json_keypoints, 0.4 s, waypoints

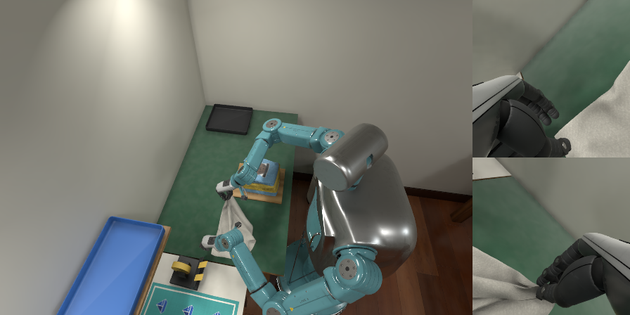R 522 -145 98, 0 -1 -100, 100 -9 0, 0, tips 15 37 125, 23 49 125, 5 49 127. L 555 82 42, -1 0 -100, -99 15 1, 32, tips 15 -23 124, 21 -70 126, 4 -70 125. Base. Camera 356 466 1195, 10 -61 -78, -99 -9 -5
{"right": {"points": [522.2, -144.5, 218.3, 511.9, -144.4, 98.3, 531.9, -146.1, 98.3], "thumb": [15.2, 37.1, 125.3], "index": [23.1, 49.1, 125.3], "middle": [4.7, 48.9, 126.7]}, "left": {"points": [556.0, 81.4, 162.0, 528.8, 85.3, 42.3, 580.2, 77.7, 41.7], "thumb": [15.5, -23.2, 124.1], "index": [20.8, -70.1, 125.6], "middle": [4.2, -70.1, 124.9]}, "base": [0.0, 0.0, 0.000]}

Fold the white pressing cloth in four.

{"right": {"points": [522.1, -144.6, 218.3, 511.8, -144.5, 98.4, 531.8, -146.2, 98.3], "thumb": [17.3, 58.1, 117.6], "index": [19.4, 38.3, 120.9], "middle": [4.9, 41.0, 122.6]}, "left": {"points": [556.4, 81.9, 140.1, 529.4, 85.7, 20.4, 580.8, 78.2, 19.9], "thumb": [15.4, -23.6, 124.1], "index": [20.9, -71.5, 125.6], "middle": [4.2, -70.0, 125.0]}, "base": [0.0, -0.1, 0.000]}
